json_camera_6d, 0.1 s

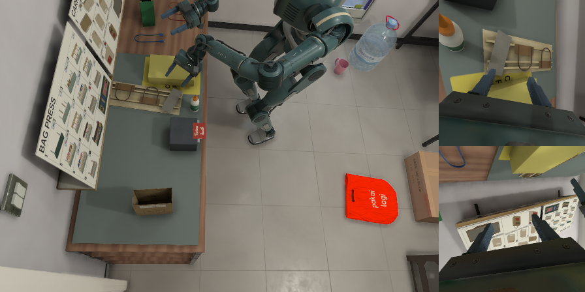R -215 -517 1378, -87 48 -8, 48 84 -26, 82. L -183 -283 1367, -61 55 57, -79 -49 -37, 68. Base. Camera 1259, 12 -39 -91
{"right": {"position": [-0.215, -0.517, 1.378], "rotation": [0.058, 0.264, 0.963, 0.481, 0.838, -0.259], "gripper": 0.082}, "left": {"position": [-0.183, -0.283, 1.367], "rotation": [-0.076, 0.674, -0.734, -0.787, -0.493, -0.371], "gripper": 0.068}, "base": [0.000, 0.000, 0.000]}

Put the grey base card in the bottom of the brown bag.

{"right": {"position": [-0.217, -0.513, 1.380], "rotation": [0.056, 0.276, 0.960, 0.482, 0.834, -0.268], "gripper": 0.082}, "left": {"position": [-0.199, -0.253, 1.364], "rotation": [-0.153, 0.654, -0.741, -0.866, -0.450, -0.218], "gripper": 0.068}, "base": [0.000, 0.000, 0.000]}
